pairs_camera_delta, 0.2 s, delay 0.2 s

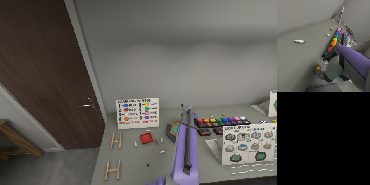R 538 281 971, -1 77 63, 99 -8 11, 19, tips 15 21 122, 15 73 123, 6 36 87, -9 31 79, -18 32 70. Base. Camera 1703, 0 -82 -57

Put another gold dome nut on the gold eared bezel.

position x=-1 y=+14 z=+7 rotation rx=+17.9 ry=-0.7 rz=+2.0 grip=-1 thumb thumb_x=+0 thumb_y=+0 thumb_z=+0 index index_x=+0 index_y=+0 index_z=+0 middle middle_x=+0 middle_y=+0 middle_z=+0 ring ring_x=-1 ring_y=-1 ring_z=-1 little little_x=+0 little_y=+0 little_z=+1 | base forward=+0 left=+0 turn_left=+0.0
